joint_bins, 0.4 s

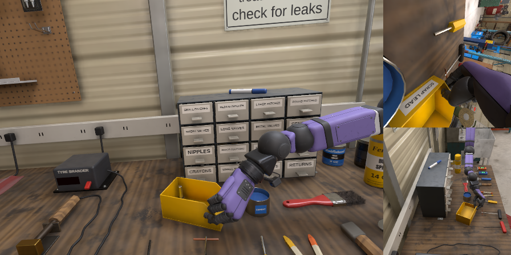R joints 2 26 59 -22 -34 -81, 685 44 43, 73 -35 -59, 25 94 -25, 0, tips 16 43 121, 23 57 122, 7 53 122, -8 28 64, -17 31 56. Torso joints 422. Camera 705 503 403, 2 -96 -27, -100 0 -8

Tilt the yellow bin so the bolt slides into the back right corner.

136 134 120 104 126 119 0 128 128 128 128 128 128 128 128 128 128 128 128 128 128 128 128
